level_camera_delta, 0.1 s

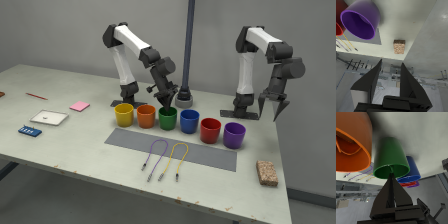R 7 595 926, 43 82 -38, 67 0 74, 3. L 399 515 753, -24 82 -52, 92 2 -40, 50. Camera 691, 1 55 83, 100 -2 0

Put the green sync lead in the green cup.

R502524496505499506499 L500500500
